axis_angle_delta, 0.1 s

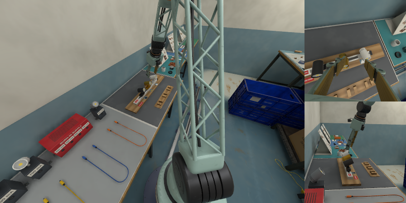R 829 -319 198, 37 -9 -92, 10 -99 14, 80. Base. Head -32 45. Camera 49 167 716, 60 -38 -70, -53 -85 0

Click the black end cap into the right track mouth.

position: -1.4 1.7 -0.2; rotation: -0.07 -0.02 1.00 9.5
base: 0.0 0.0 0.0
head: 0.1 0.0
